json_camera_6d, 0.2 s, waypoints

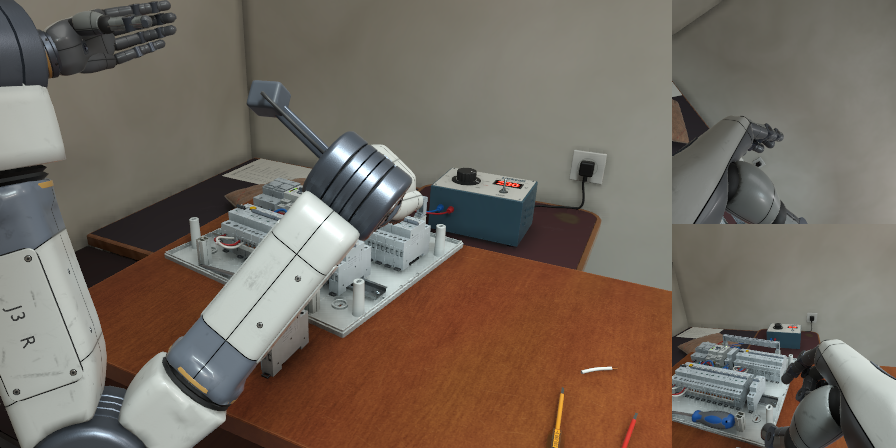R 5 -14 650, -33 43 84, 63 -57 54, 31, tips 15 16 124, 15 79 125, 6 44 74, -10 40 66, -21 39 59. L -241 -275 800, 98 -17 -5, 3 44 -90, 96, tips 15 12 123, 21 -106 124, 4 -106 125, -13 -107 122, -28 -104 102. Camera 473, 0 -91 -41
{"right": {"position": [0.005, -0.014, 0.650], "rotation": [-0.704, -0.706, 0.079, 0.627, -0.565, 0.536], "gripper": 0.031, "thumb": [0.015, 0.016, 0.124], "index": [0.015, 0.079, 0.125], "middle": [0.006, 0.044, 0.074], "ring": [-0.010, 0.040, 0.066], "little": [-0.021, 0.039, 0.059]}, "left": {"position": [-0.241, -0.275, 0.800], "rotation": [-0.176, -0.880, -0.441, 0.034, 0.442, -0.896], "gripper": 0.096, "thumb": [0.015, 0.012, 0.123], "index": [0.021, -0.106, 0.124], "middle": [0.004, -0.106, 0.125], "ring": [-0.013, -0.107, 0.122], "little": [-0.028, -0.104, 0.102]}}

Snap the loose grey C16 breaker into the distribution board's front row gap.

{"right": {"position": [-0.020, 0.010, 0.678], "rotation": [-0.786, -0.573, 0.231, 0.568, -0.522, 0.636], "gripper": 0.040, "thumb": [0.015, 0.010, 0.124], "index": [0.015, 0.084, 0.125], "middle": [0.006, 0.044, 0.075], "ring": [-0.010, 0.040, 0.066], "little": [-0.021, 0.039, 0.060]}, "left": {"position": [-0.241, -0.275, 0.800], "rotation": [-0.176, -0.880, -0.441, 0.034, 0.442, -0.896], "gripper": 0.096, "thumb": [0.015, 0.012, 0.123], "index": [0.021, -0.106, 0.124], "middle": [0.004, -0.106, 0.125], "ring": [-0.013, -0.107, 0.122], "little": [-0.028, -0.104, 0.102]}}
